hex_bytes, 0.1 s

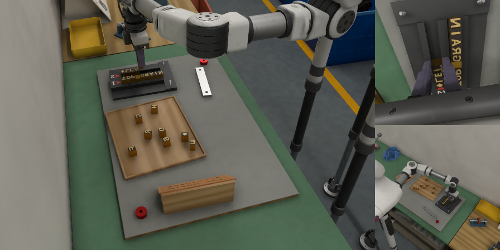R -175 690 1048, 0 100 1, 32 1 -95, 18. Base. Camera 772, -2 68 73, 100 3 0

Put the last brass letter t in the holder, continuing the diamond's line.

8047F68047FE80082EFFA800800800
